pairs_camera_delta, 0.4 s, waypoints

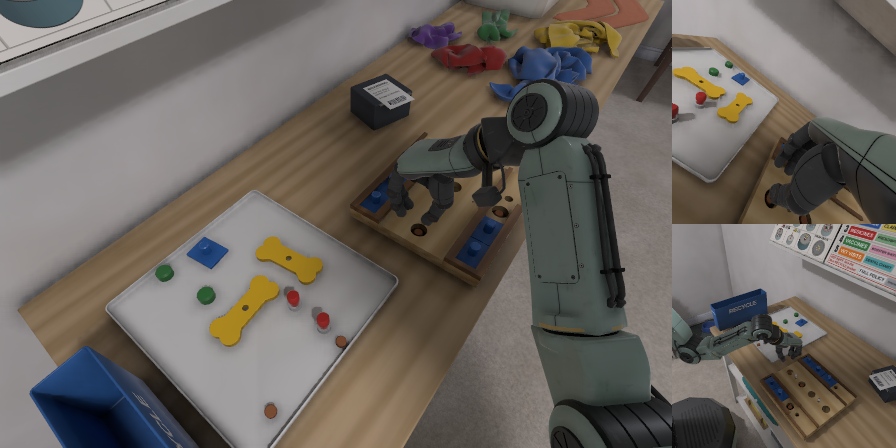R 139 -23 617, 4 63 78, -77 -48 42, 24, tips 19 34 149, 31 78 150, 8 78 150, -13 49 80. Base. Camera 573, -3 -63 -78

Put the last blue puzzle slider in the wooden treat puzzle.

position x=-146 y=+8 z=-1 rotation rx=-0.2 ry=-3.4 rz=-3.3 grip=+1 thumb thumb_x=+0 thumb_y=+0 thumb_z=+0 middle middle_x=+0 middle_y=+0 middle_z=+0 ring ring_x=+0 ring_y=+0 ring_z=-1 | base forward=+0 left=+0 turn_left=+0.0
